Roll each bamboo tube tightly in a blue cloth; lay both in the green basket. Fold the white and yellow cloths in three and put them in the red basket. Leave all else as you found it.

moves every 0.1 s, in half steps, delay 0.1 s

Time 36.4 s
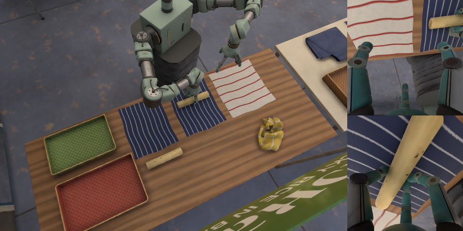C568 R531794399501600498465502594028t500453646i510507642m498506645e473720362 L578746432500600500431500427142t500582647i571459647m429459647e609693495

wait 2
R500498502t500510499i498498499m503492497
Rt500501500i499500500m500499500
Rt500499500i501501500m499500500
Rt500498500i502501500m497501500
Rt500497500i503501500m497501500
Rt500493500i511505502m490504500
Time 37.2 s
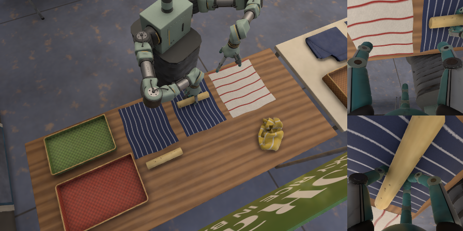C568 R531794399501600498465502594031t500451647i511508643m496508646e473721362 L578746432500600500431500427142t500582647i571459647m429459647e609693495

Rt500486500i525514504m471512500
Rt500482500i530517504m457520499
Rt500489500i524513502m466516500
Rt500498500i514507500m482509500
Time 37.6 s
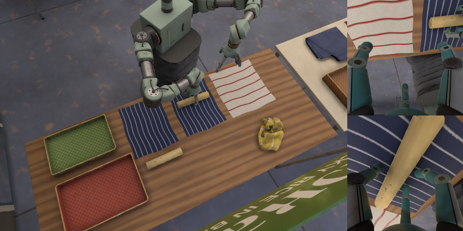C568 R531794399501600498465502594074t500437647i532519647m471518647e473721362 L578746432500600500431500427142t500582647i571459647m429459647e609693495

Rt500504499
Rt500506500
Rt500506500
Rt500506500i501501500
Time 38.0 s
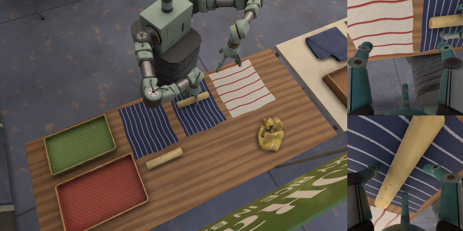C568 R531794399501600498465502594097t500437646i546526647m454527647e473721362 L578746432500600500431500427142t500582647i571459647m429459647e609693495

Rt500506500
Rt500505500
hold
hold
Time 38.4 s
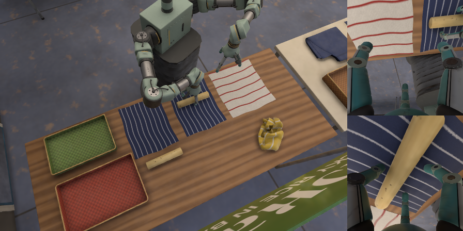C568 R531794399501600498465502594093t500444647i546527647m454527647e473721362 L578746432500600500431500427142t500582647i571459647m429459647e609693495

R500486500
R500474498
R500454498
R500440498
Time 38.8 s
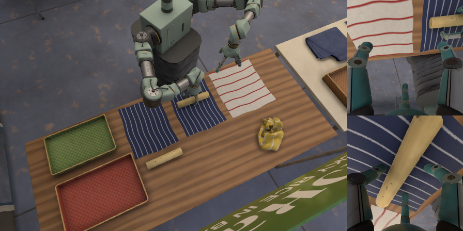C568 R531792399501600498465502594092t500446647i546527647m453527647e473720362 L578746432500600500431500427142t500582647i571459647m429459647e609694495

R500432502
R499428506
R496428511
R493430517
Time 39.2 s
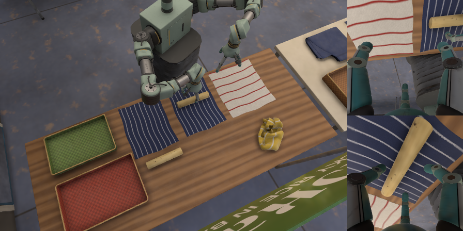C568 R531782399501600498465502594092t500446647i546527647m453527647e472713363 L578746432500600500431500427142t500582647i571459647m429459647e609693495

R492442519
R493456517
R496474511
R497486507
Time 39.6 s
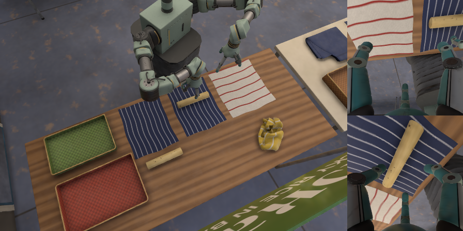C568 R530774401501600498465502594092t500446647i546527647m453527647e471706364 L578746432500600500431500427142t500582647i571459647m429459647e609693495

hold
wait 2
B500500499
B498500491
B494501476
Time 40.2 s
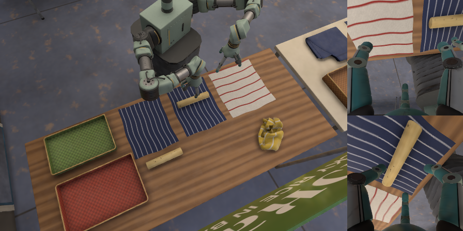C568 R530773402501600498465502594092t500446647i546527647m453527647e471704364 L578746432500600500431500427142t500582647i571459647m429459647e609694495

B489502458
B486503443
B483503433
B482503427
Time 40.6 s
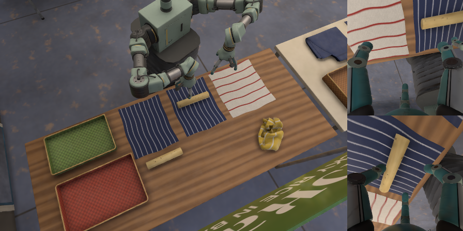C568 R518773401500600498474502597092t500446647i546527647m453527647e456704370 L570746426500600500425500434142t500582647i571459647m429459647e606693486

B481503426
B483503430
B485503440
B488502453
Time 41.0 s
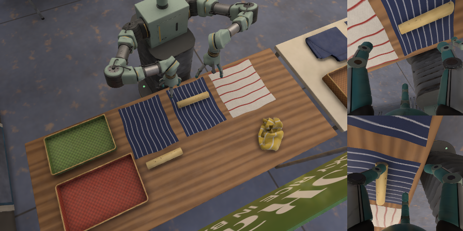C568 R493773402500600498494502600092t500446647i546527647m453527647e427704384 L549746417500600500413500451142t500582647i571459647m429459647e597693469

B492501470
hold
R502498500
hold
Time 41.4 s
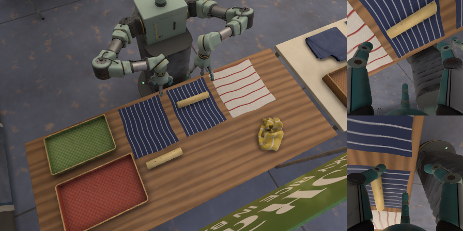C568 R482773405500600498503502600092t500446647i546527647m453527647e414704393 L539746415500600500409500459142t500582647i571459647m429459647e591694461

hold
hold
R501498506500498500500i499499500m501499500 L499502506500494500500t500498500i498501500m502501500
R503502505t500509500i491495500m509495500 L499508506500488500500t500490500i491505500m509505500
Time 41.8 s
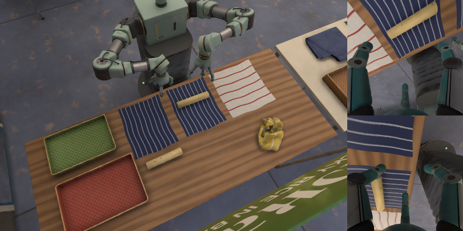C568 R483773405500600498503502600092t500446647i546527647m453527647e414704393 L540747414500600500409500459142t500582647i571459647m429459647e591694461

R509506506500494500500t500511500i490494500m510494500 L500518508500482500500t500488500i490506500m510506500
R511508506500494500500t500511500i490494500m510494500 L502522511500476500500t500490500i490506500m510506500
R513508509500492500500t500512500i490494500m510494500 L502526513500472500500t500493500i491505500m509505500
R512508510500490500500t500512500i490494500m510494500 L501528515500468500500t500494500i490506500m510506500
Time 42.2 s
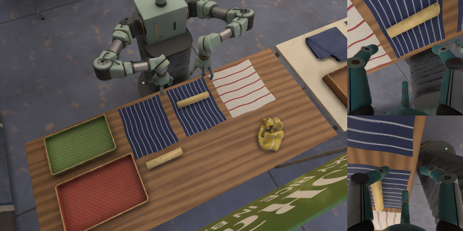C568 R484774405500600498501502600071t500456647i538522647m462522647e416705393 L539749415500600501412500452123t500570647i560465647m440465647e592695461

R514510511500490500500t500512500i489494500m510494500 L499530514500466500500t500495500i490506500m510506500
R515510509500490500500t500503500i498499500m502499500 L499532516500466500500t500494500i490505500m510505500
R515510509500490500500t500505498i494496498m506496498 L499532514500466500500t500493500i490506500m510506500
R515510509500490500500t500504500i497498500m503498500 L501532515500466500500t500492500i490506500m510506500
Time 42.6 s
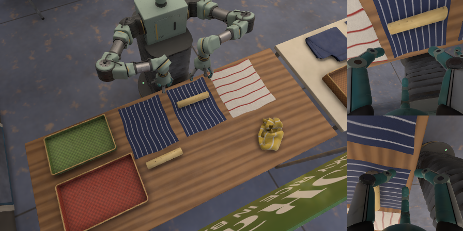C568 R486776406500600499496501600047t500469647i527516647m473516647e418706392 L540754417500600501422500437100t500563647i549472647m451472647e594699461

R514510511500490500500i496498500m504498500 L501530515500466500500t500492500i490506500m510506500
R515510509500490500500t500503501i498499501m503499501 L501530516498466500500t500491500i490506500m510506500
R515510509500492500500t500504499i494497498m506496498 L499530514498466500500t500491500i489506500m511506500
R515510509500492500500t500501500i499499500m501499500 L499532514498466500500t500491500i489506500m511506500
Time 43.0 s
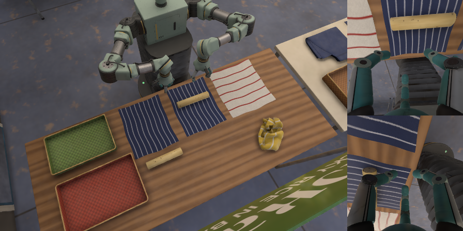C568 R488778407500600499490501600038t500473647i524514647m476514646e421708391 L540759419500600501435500424075t500552647i537479647m463479647e596704461

R515512509500490500500 L499532514500464500500t500488500i489506500m511506500
R515512509500490500500 L499532514500464500500t500488500i495503500m505503500
R515510509500490500500 L499530514500464500500t500487500i495503500m505503500
R512510510500490500500 L499530514500466500500t500487500
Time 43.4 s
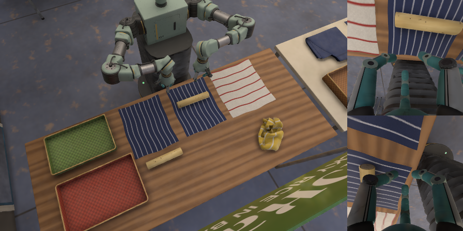C568 R490780408500600499485501599035t500474647i522512646m478513646e424710390 L540764421500600500451500413048t500539647i525485647m475485647e597708461

R512510510500490500500 L499530514500466500500t500493498i489507496m511507496
R512510510500490500500 L499532516500466500500t500497500i499501500m501501500
R515510509500490500500 L501532515500466500500t500498500
R515510509500492500500 L501532516500466500500
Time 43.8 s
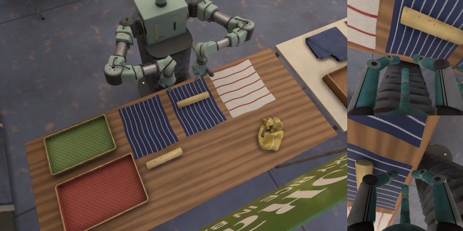C568 R492782410500600499480501598035t500474647i522512646m478513646e427712389 L540769423500600500468500405030t500527646i518490645m482490645e598713461

R515510509500490500500 L501530515500466500500t500499500
R515510509500490500500 L499530514500466500500i501499500m499499500
R515510509500490500500 L499530514500466500500
R513510509500490500500 L499532514500466500500
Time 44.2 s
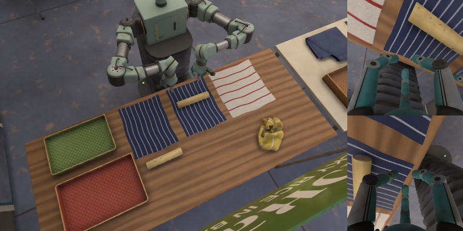C568 R495784411500600499475501597035t500474647i522512646m478513646e429713389 L540774425500600500486500401035t500526647i522488647m478488647e600718461

R513510509500490500500 L499532514500466500500
R512510510500490500500 L499532514500466500500
R514512511500490500500 L499530514500466500500
R514512511500492500500 L499530514500466500500
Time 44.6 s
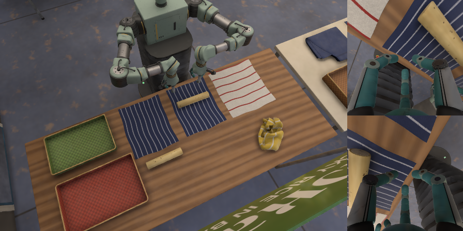C568 R497786412500600499470501595035t500474647i522512646m478513646e432715389 L540780427500600500505500400035t500526647i522487647m478487647e600723462

R515510509500492498500 L499530514500464500500
R513510509500492498500 L499530514498466500500
R513508509500490500500 L499528514498468500500
R511508508500492500500 L500526512498472500500
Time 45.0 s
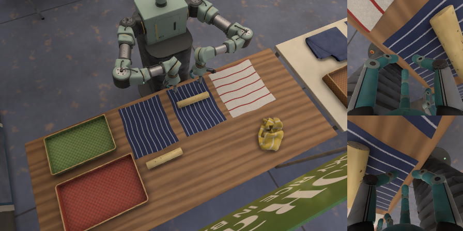C568 R499788413500600499465501594035t500474647i522512646m478513646e435717388 L540785429500600500524500403035t500526647i522487647m478487647e601728462

R509506506500492500500 L498520510500476500500
R505506505 L499516508500482500500
R503502505 L499508506500488500500
hold
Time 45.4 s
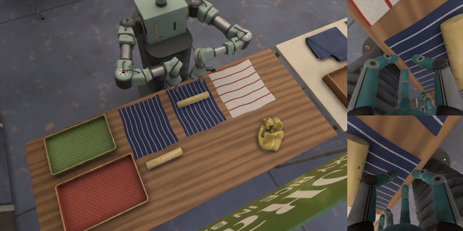C568 R501789414500600500462500592035t500474647i522512646m478513646e437719388 L540789430500600500536500407035t500526647i522487647m478487647e602732463

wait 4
L498496502
R498498502
hold
hold
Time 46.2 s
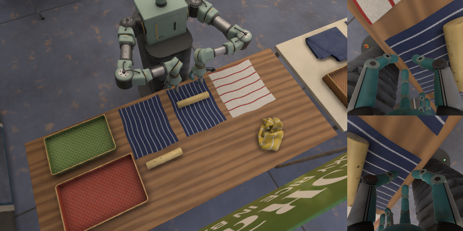C568 R501789414500600500461500592035t500474647i522512646m478513646e437719388 L540789430500600500539500408035t500526647i522487647m478487647e602732463

hold
R498502502 L500500502
R500504500 L500504502500498500500
R500510500500502500500 L500510500500496500500
R500514500500504500500 L500516498500494500500
R500518500 L500518498500494500500
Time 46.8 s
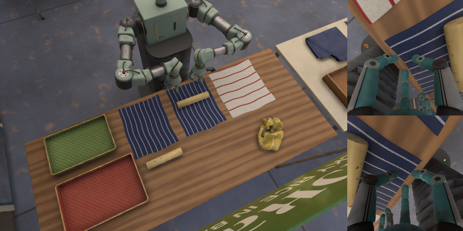C568 R501790414500600500461500592035t500474647i522512646m478513646e437720388 L540790430500600500540500408035t500526647i522487647m478487647e602733463

R500520500500506500500 L500520498500494500500
R500520500 L500520498500494500500
R500520500500506500500 L500520498500494500500
R500516500 L500516498500494500500
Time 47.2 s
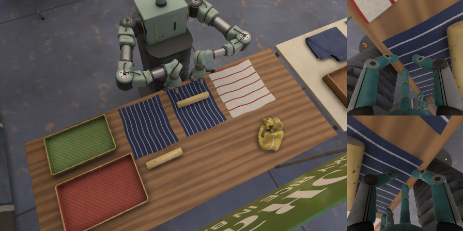C568 R501793414500600500463500593035t500474647i522512646m478513646e437722388 L540793430500600500543500410035t500526647i522487647m478487647e601735463

R500512500 L500512500
hold
hold
hold
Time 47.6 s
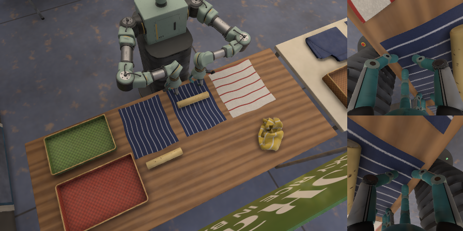C568 R501796413500600500465500594035t500474647i522512646m478513646e437724388 L540796429500600500545500411035t500526647i522487647m478487647e601737463

hold
R500498502 L500500502
R500500502
R500502502 L500504502
R498504502 L500504502
R498504502 L500504502
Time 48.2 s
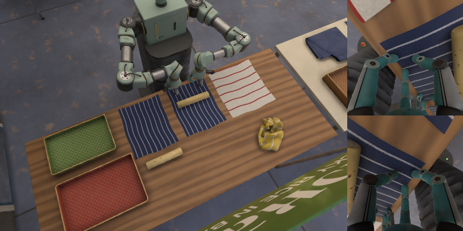C568 R501796413500600500465500594035t500474647i522512646m478513646e437724388 L540796429500600500545500411035t500526647i522487647m478487647e601737464

R498504502 L500504502
R500504502 L500504502
R500506502
R500504502
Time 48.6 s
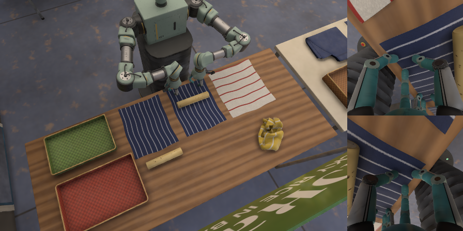C568 R501797413500600500465500594035t500474647i522512646m478513646e437725388 L540797429500600500545500411035t500526647i522487646m478487647e601738464

Ri501501501
hold
Li501499500
hold
Rm499501501 Lm499499500
Ri501502501
Li501500501
Rt500504500i497499501m503499501 Lt500496500i498501501m503502500
R500502502t500505500i496498500m504498500 Lt500495500i497502500
Rt500505500i496498500 Lt500495500i496502500
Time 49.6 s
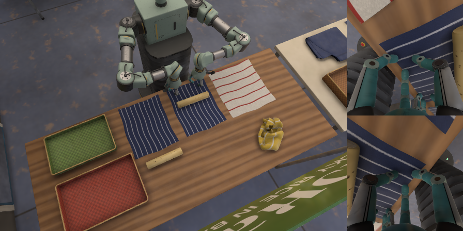C568 R501797413500600500465500594034t500475647i522512647m478513646e437725388 L540797429500600500545500411035t500525647i522487646m478487646e601738464

Rt500505500i495498500m505497500 Lt500495500i496502500m504502500
R498502502t500505500i496498500 L500502502t500495500i497502500
Rt500505500i496498500m505497500 Lt500495500i497502500m504502500
Rt500505500i496497500m500500499 Lt500495500i497502500m501500500
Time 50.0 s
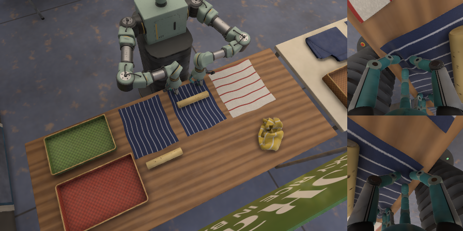C568 R501797414500600500465500594024t500482647i516510647m480511647e437725388 L540797429500600500545500411026t500519647i518490646m479488647e601738464

Rt500505500i496497500 Lt500495500i497502501
Rt500505500i496497500 Lt500495500i497502501
Rt500505500i496498500 L500504502t500495500i496502500
Rt500505500i496498500m500501500 Lt500494500i496503500
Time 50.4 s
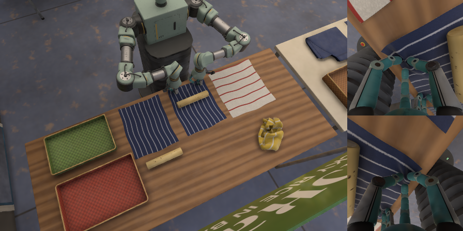C568 R501797413500600500465500594016t500488647i512507646m480511646e437725388 L540797429500600500545500411019t500514647i514492647m479488647e601738464

R498504502t500505500i496498500 L500502502t500494500i496503500
Rt500505500i496498500 Lt500495500i496503500
Rt500503500i496497500 Lt500495500i496502500
R499504504t500504498i495496497m504498499 Lt500494500i496503500
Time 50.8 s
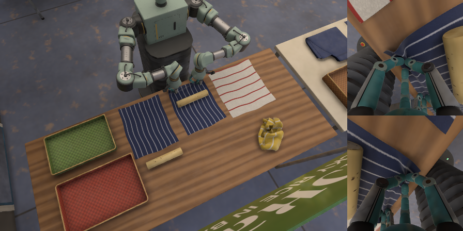C568 R501797413500600500465500594011t500493647i508505647m480511646e437725388 L540797429500600500545500411012t500507647i510494647m480488647e601738464

R499504504t500513493i485490490m515491493 L499504504t500499499i495503500
R499502504t500520487i476485481m524486486 Lt500494497i494504497m505503498
Rt500522486i474483479m522487486 L499504504t500485492i484510489m516509493
R497502504m514492491 Lt500478486i476514481m524514486
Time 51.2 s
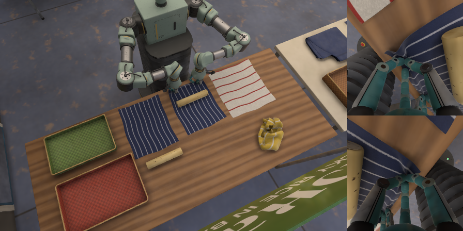C568 R501797413500600500465501594000t500495646i506507646m492504641e437725388 L540797429500600500545500411009t500506648i508495648m481489646e601738464

Lt500476485i474517478m522513486
R497504504
Lm514508490
R500502502 L498500502i479517481
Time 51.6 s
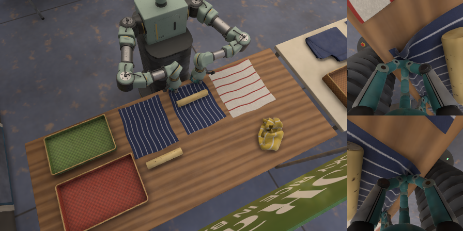C568 R501797413500600500465500594000t500496646i505509646m493500639e437725388 L540797429500600500545500411000t500501646i502494645m492495642e601738464

Li479518481m515509489
L498502502
hold
hold
hold
hold
R500504502
L500504502
R500502502
L500502502
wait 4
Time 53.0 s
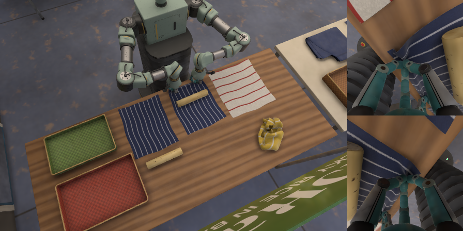C568 R501797413500600500465500594000t500496646i505509646m492501640e437725388 L540797429500600500545500411000t500501646i502492645m492495642e601738464

hold
hold
hold
hold
R500504502
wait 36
R500500502 L500500502
R500496502 L500496502
R500490502 L500490500
R500484502 L500484500
R500478502i476480479 L500478500
R500474500 L498474500
R500472498 L500474500
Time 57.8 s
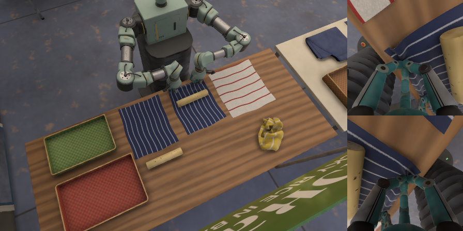C568 R501796413500600500465500594000t500496646i505509646m492501640e437724388 L540796429500600500545500411000t500501646i502492645m492496642e601737463

R500474498 L500474498
R501474496 L501474496
R503476496 L501474496
R503476496 L501476496
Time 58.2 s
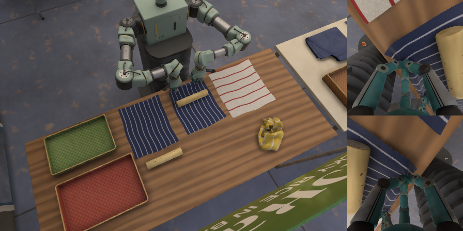C568 R501792413500600500465500594000t500496646i505509646m492501640e437721388 L541792429500600500545500411000t500501646i502492645m492496642e601734463

R503478496 L503480496
R501482496 L503482496
R500486498 L503486496
R500490500
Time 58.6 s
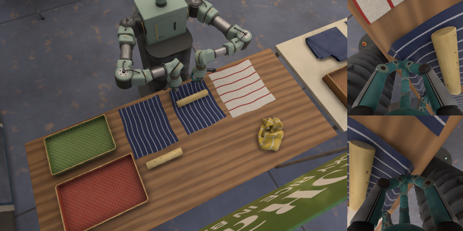C568 R502789412500600500465500594000t500496646i505509646m492501640e437718388 L541789428500600500545500411000t500501646i502492645m492496642e601732463

hold
hold
hold
hold
hold
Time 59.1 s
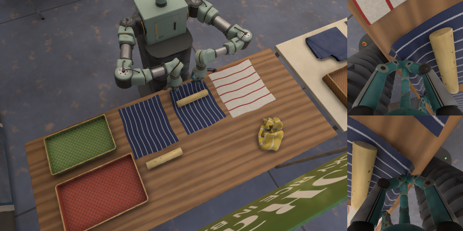C568 R502788412500600500465500594000t500496646i505509646m492501640e437717388 L541788427500600500545500411000t500501646i502492645m491496642e601731463

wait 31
R500494498 L500492500502500500500
R501490494502500500500 L501488496
R504482491 L501482492
R507478487504500501500 L504478489502500500500
R507476485 L507476487504500501500
